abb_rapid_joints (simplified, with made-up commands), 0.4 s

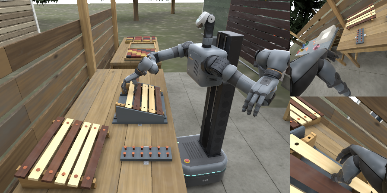R joints 68 31 -65 104 36 -93 91, 596 46 115, 4 6 -100, 98 -18 3, 43, tips 17 16 124, 26 76 124, 6 76 125, -15 76 121. L joints -47 38 101 130 89 -107 3, 100 600 264, 0 -1 -100, -87 -49 1, 96, tips 17 13 122, 29 -106 123, 6 -107 125, -18 -107 121. Torso joints 572. Base. Camera 692 1239 702, -15 -87 -47, -99 17 -1
T_ROB_R: MoveAbsJ [68.4,30.8,-65.0,103.6,36.1,-93.0,91.0], v10, fine, tool0;
T_ROB_R: g_MoveTo 43.2;
T_ROB_R: Set_thumb [16.7,16.3,123.6];
T_ROB_R: Set_index [26.2,75.6,124.2];
T_ROB_R: Set_middle [5.6,76.4,124.6];
T_ROB_R: Set_ring [-15.2,76.3,120.7];
T_ROB_L: MoveAbsJ [-47.0,37.9,100.9,129.7,89.0,-107.2,2.7], v10, fine, tool0;
T_ROB_L: g_MoveTo 96.0;
T_ROB_L: Set_thumb [16.9,12.7,121.9];
T_ROB_L: Set_index [29.1,-106.0,123.5];
T_ROB_L: Set_middle [5.6,-106.9,124.6];
T_ROB_L: Set_ring [-18.0,-107.0,121.0];
Set_torso [572.1];
Set_base [0.0,0.0,0.0];

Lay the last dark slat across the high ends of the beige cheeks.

T_ROB_R: MoveAbsJ [65.2,43.1,-59.1,114.8,41.4,-89.0,80.7], v200, fine, tool0;
T_ROB_R: g_MoveTo 49.4;
T_ROB_R: Set_thumb [16.7,14.1,123.6];
T_ROB_R: Set_index [26.1,79.3,124.2];
T_ROB_R: Set_middle [5.6,80.4,124.6];
T_ROB_R: Set_ring [-15.2,80.3,120.7];
T_ROB_L: MoveAbsJ [-46.9,37.7,100.9,129.9,89.0,-107.2,2.8], v10, fine, tool0;
